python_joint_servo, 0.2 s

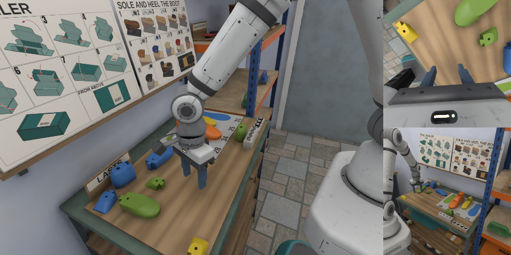R joints -37 26 116 0 37 -45, 433 283 100, 1 0 -100, 99 -13 1, 54. Torso joints 482. Base. Camera 145 565 501, 61 -61 -51, -73 -68 -7
arm.servo_j([-0.651, 0.461, 2.026, -0.008, 0.651, -0.780])
arm.gripper.move(0.054)
torso.move(0.482)
base.move(0.000, 0.000, 0.000)

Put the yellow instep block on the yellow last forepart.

arm.servo_j([-0.781, 0.470, 2.026, 0.005, 0.647, -0.861])
